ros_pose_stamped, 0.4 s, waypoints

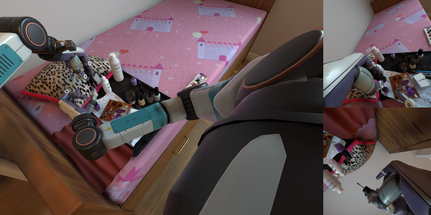R 551 -183 214, 54 -84 5, 84 52 -15, 27, tips 15 16 122, 15 79 123, 6 37 87, -9 31 78, -18 32 71. L 586 -231 238, -18 -2 -98, -60 79 10, 13, tips 15 -33 122, 24 -61 123, 6 -60 122, -8 -28 64, -17 -31 57. Camera 116 -58 616, 36 -47 -81, -79 -61 0
right_pose: {position: {x: 0.5512, y: -0.1830, z: 0.2140}, orientation: {x: 0.285, y: 0.629, z: -0.395, w: 0.606}}
right_gripper: {position: 0.0265}
right_thumb: {thumb_x: 0.0151, thumb_y: 0.0162, thumb_z: 0.1221}
right_index: {index_x: 0.0150, index_y: 0.0785, index_z: 0.1230}
right_middle: {middle_x: 0.0062, middle_y: 0.0369, middle_z: 0.0868}
right_ring: {ring_x: -0.0085, ring_y: 0.0312, ring_z: 0.0785}
right_little: {little_x: -0.0181, little_y: 0.0322, little_z: 0.0706}
left_pose: {position: {x: 0.5856, y: -0.2311, z: 0.2381}, orientation: {x: 0.323, y: -0.942, z: -0.020, w: 0.091}}
left_gripper: {position: 0.0125}
left_thumb: {thumb_x: 0.0153, thumb_y: -0.0332, thumb_z: 0.1219}
left_index: {index_x: 0.0240, index_y: -0.0613, index_z: 0.1225}
left_middle: {middle_x: 0.0064, middle_y: -0.0601, middle_z: 0.1218}
left_ring: {ring_x: -0.0082, ring_y: -0.0284, ring_z: 0.0644}
left_little: {little_x: -0.0168, little_y: -0.0309, little_z: 0.0565}

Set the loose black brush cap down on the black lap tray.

right_pose: {position: {x: 0.5599, y: -0.2034, z: 0.2135}, orientation: {x: 0.287, y: 0.628, z: -0.394, w: 0.606}}
right_gripper: {position: 0.0208}
right_thumb: {thumb_x: 0.0151, thumb_y: 0.0202, thumb_z: 0.1221}
right_index: {index_x: 0.0150, index_y: 0.0745, index_z: 0.1230}
right_middle: {middle_x: 0.0061, middle_y: 0.0371, middle_z: 0.0867}
right_ring: {ring_x: -0.0081, ring_y: 0.0312, ring_z: 0.0782}
right_little: {little_x: -0.0181, little_y: 0.0326, little_z: 0.0704}
left_pose: {position: {x: 0.5852, y: -0.2310, z: 0.2380}, orientation: {x: 0.323, y: -0.942, z: -0.020, w: 0.091}}
left_gripper: {position: 0.0000}
left_thumb: {thumb_x: 0.0181, thumb_y: -0.0480, thumb_z: 0.1162}
left_index: {index_x: 0.0220, index_y: -0.0520, index_z: 0.1200}
left_middle: {middle_x: 0.0057, middle_y: -0.0545, middle_z: 0.1198}
left_ring: {ring_x: -0.0077, ring_y: -0.0292, ring_z: 0.0634}
left_little: {little_x: -0.0166, little_y: -0.0312, little_z: 0.0577}
